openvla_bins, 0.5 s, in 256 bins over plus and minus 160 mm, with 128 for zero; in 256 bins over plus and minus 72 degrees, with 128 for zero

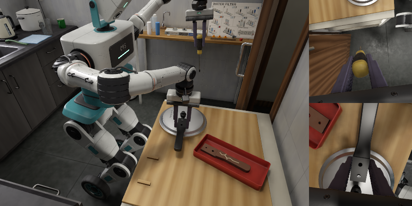R 119 95 907, 2 81 59, -98 -10 18, 39. L 234 -306 1070, 11 87 49, -96 -5 29, 29. Base. Camera 686, -3 -81 -59

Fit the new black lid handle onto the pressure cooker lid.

128 136 135 128 128 128 58 128 128 128 128 128 128 1 128 128 128
